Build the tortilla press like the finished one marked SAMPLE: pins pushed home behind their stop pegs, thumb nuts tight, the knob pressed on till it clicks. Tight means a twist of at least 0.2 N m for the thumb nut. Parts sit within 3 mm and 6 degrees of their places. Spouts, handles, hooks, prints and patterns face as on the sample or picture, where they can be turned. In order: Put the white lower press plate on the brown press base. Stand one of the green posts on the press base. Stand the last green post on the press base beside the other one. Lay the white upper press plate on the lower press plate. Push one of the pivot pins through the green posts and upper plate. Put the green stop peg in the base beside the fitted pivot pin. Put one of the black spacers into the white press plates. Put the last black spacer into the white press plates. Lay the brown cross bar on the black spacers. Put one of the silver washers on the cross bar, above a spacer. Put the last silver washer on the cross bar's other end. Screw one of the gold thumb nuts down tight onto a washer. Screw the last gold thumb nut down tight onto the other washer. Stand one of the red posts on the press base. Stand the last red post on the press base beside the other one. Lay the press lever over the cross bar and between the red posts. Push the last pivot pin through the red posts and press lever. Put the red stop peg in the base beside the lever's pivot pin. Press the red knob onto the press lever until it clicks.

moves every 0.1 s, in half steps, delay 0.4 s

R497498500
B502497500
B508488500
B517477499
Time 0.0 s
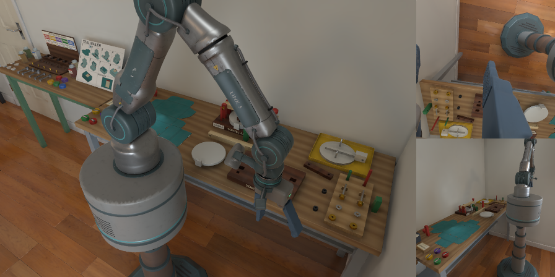C539 R533672374499600501421499561090e478537408

B524466498
B529458498
B533453498
B535451498
B534452498
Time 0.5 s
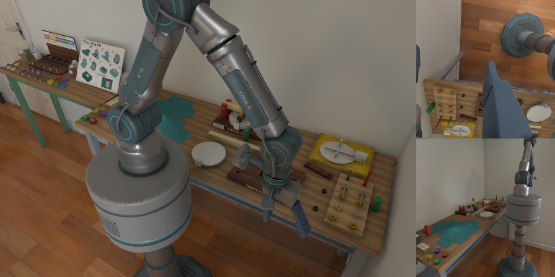C539 R544672373500600501421499561090e490538407

B531456499
B526463499
B519473499
B511484499
hold
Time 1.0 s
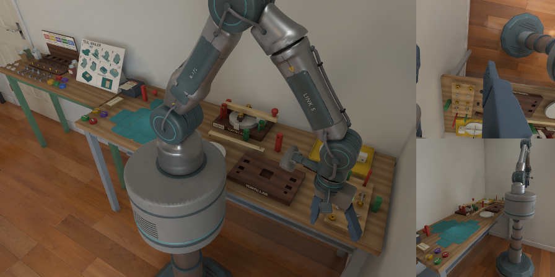C539 R576672371499600501421499562090e520537405

hold
hold
hold
hold
hold
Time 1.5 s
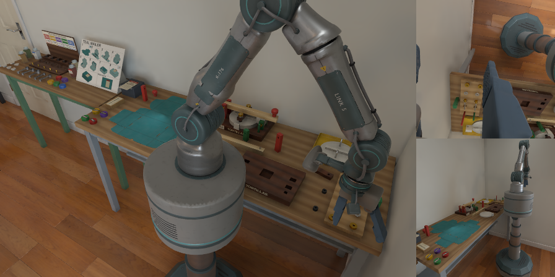C539 R584672370499600501422499562090e529537405

hold
hold
hold
hold
E503506
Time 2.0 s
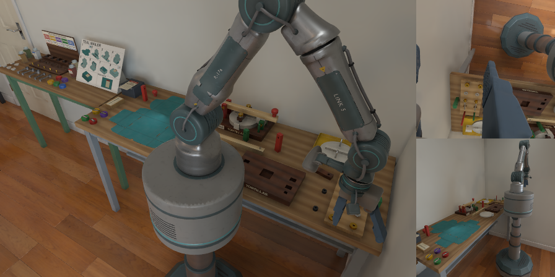C539 R584672370499600501422499562090e530537404

E513527
E527557
E539583
E542591
E535576
hold
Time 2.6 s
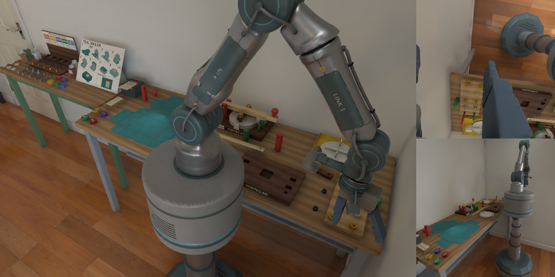C539 R584672370499600501422499562090e530537404

hold
hold
hold
hold
hold
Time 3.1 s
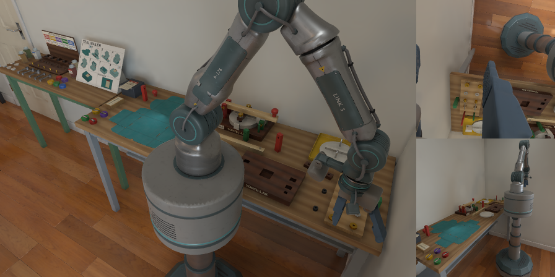C539 R584672370499600501422499562090e530537404

hold
R497488512500496500500
R495480529500490500500
R493478559500480500500
R489480583500472500500
R483478596500466500500
R477474599502464499500
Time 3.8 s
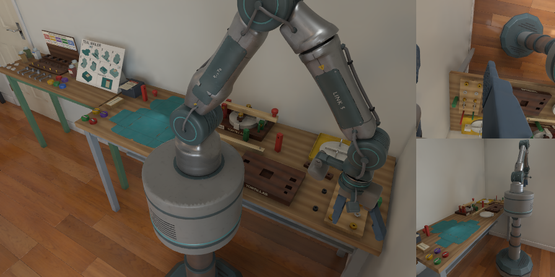C539 R584670373499600501420499559090e528536407

R471468599502466499500
R466466596502466499500
R463466595503466501500
R459464592502466501500
R453464591502468500500
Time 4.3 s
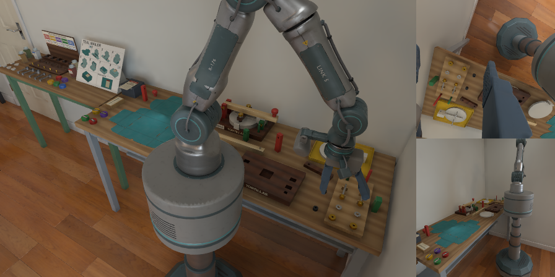C539 R580664398500600500405500533090e518530420

R448464590502468500500
R443466587502468502500
R441466585502468502500
R438464581502470500500
R435464580504470500500
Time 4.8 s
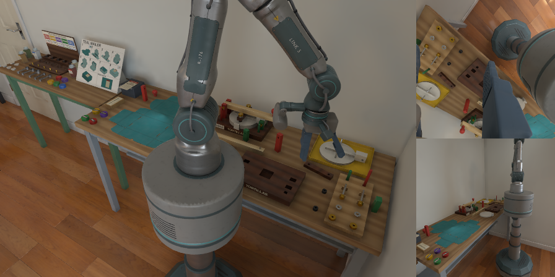C539 R568655423500600499400500502090e499525430

R433464578504470503500
R432466577502472502500
R429466576502472501500
R427466573504472501500
R424468571503474503500
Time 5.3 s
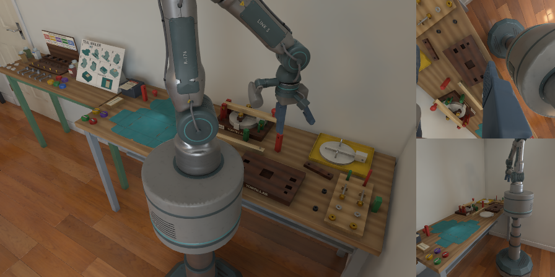C539 R554647443500600500403500476090e481525430

R421474571503474503500
R420480571504472502500
R418486568503474502500
R416492569502474504500
R413496568502474504500
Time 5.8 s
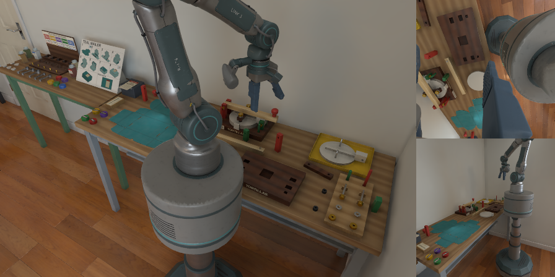C539 R534638463500600499412499452090e467527418

R413498566502476504500
R411498563502476504500
R409498562503476503500
R409498561503476503500
R410498558500478503500
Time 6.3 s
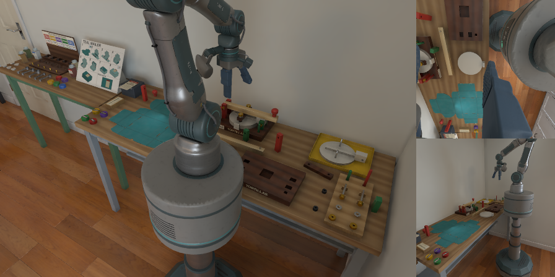C539 R510636483500600499429499430090e477528406

R418500554500480503500
R439506539502486503500
R462510523502492503500
R482506509502496503500
R494502501
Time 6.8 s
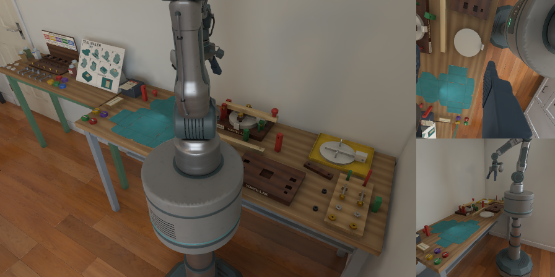C539 R486636498501600498445499416090e488525417

hold
hold
hold
hold
R498496497
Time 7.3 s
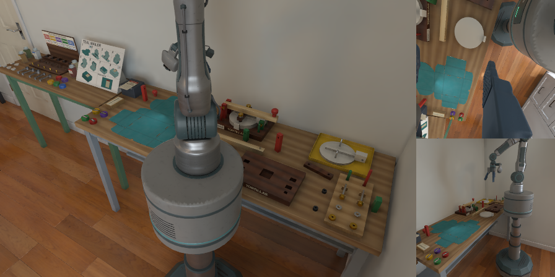C539 R481638501499600499449499414090e488525421

hold
R500496496
hold
hold
hold
R499500498
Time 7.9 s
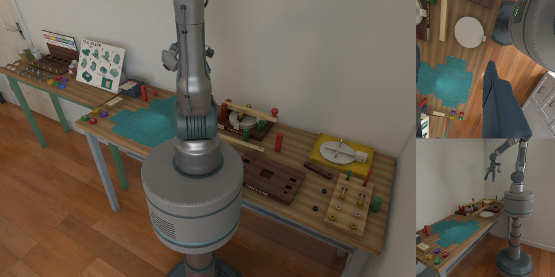C539 R481638501499600499449499414090e488525420

R499506498e500506500
R501512497e500514500
R500518496e499522498
R498526497e501530497
R499534498e500538500
R501538497e500542500
R501544497e499542503
